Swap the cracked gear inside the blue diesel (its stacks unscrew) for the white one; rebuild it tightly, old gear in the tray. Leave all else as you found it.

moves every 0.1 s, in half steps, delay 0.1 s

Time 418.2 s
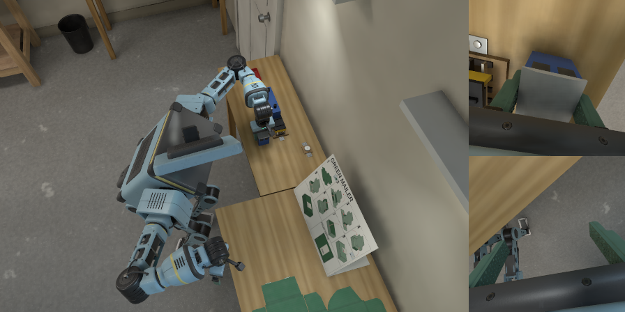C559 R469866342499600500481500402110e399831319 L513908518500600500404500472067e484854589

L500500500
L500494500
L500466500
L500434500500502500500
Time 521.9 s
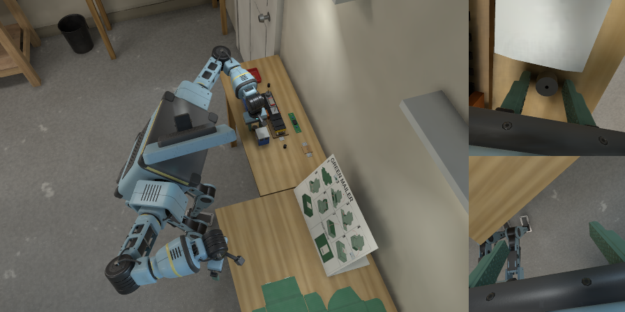C559 R469849342499600500481500402110e397807322 L504912535500600500404500472044e462847599

L500500500500500500460
L500500500500500500472
hold
hold
L502484502
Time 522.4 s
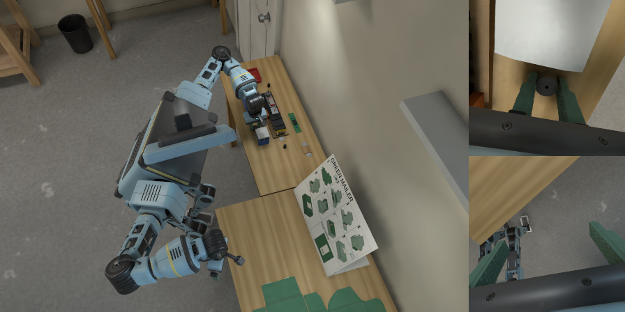C559 R469849342499600500481500402110e397807322 L504912535500600500404500472027e462847599

L506458504
L519428511
L535406522
L554400533
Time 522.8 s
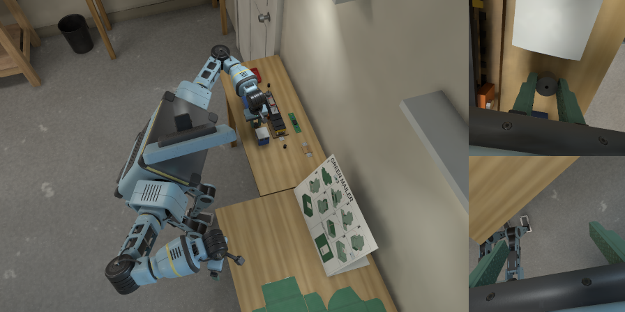C559 R469849342499600500481500402110e397807322 L506903536500600500404500472027e462846599

L569406542
L575420545
L577436545
L565464538
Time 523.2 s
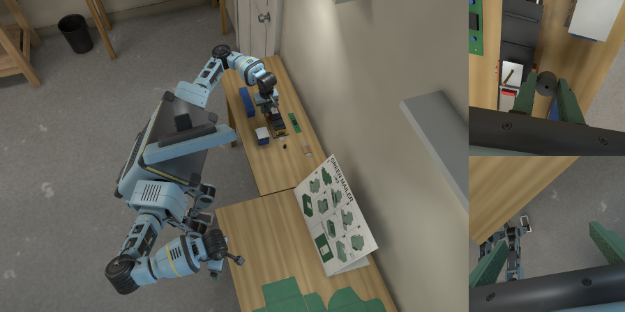C559 R469849342499600500481500402110e397807322 L520883544500600500404500472027e467844597

L542500525
L521516513
L508512505
hold
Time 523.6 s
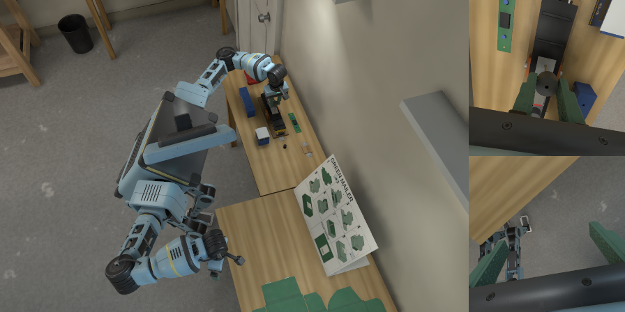C559 R469849342499600500481500402110e397807322 L530881550500600500404500472027e471845595

hold
hold
L498502498
L498506498
L498512498
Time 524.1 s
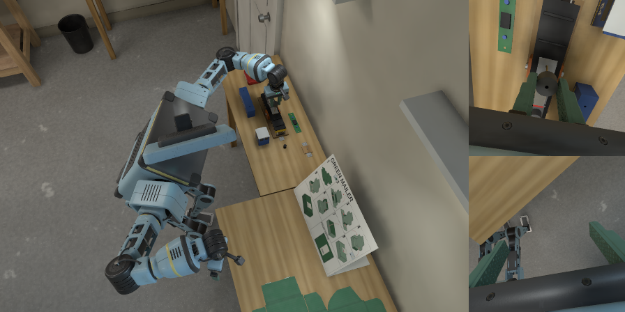C559 R469849342499600500481500402110e397807322 L530881550500600500404500472027e471845595

L500516500
L500512500
hold
hold
